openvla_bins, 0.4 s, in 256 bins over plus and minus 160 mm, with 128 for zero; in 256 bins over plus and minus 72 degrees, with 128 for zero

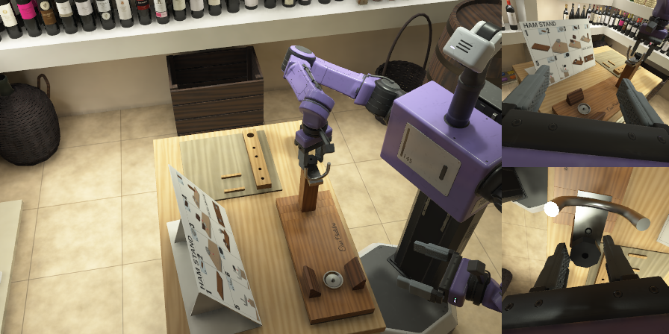R 176 -19 1477, 2 68 74, -85 40 -34, 48. L 354 215 1115, -83 -25 50, 53 -64 56, 94. Camera 1311, -1 -68 -73

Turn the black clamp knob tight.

128 128 128 129 179 183 0 128 128 128 128 128 128 255
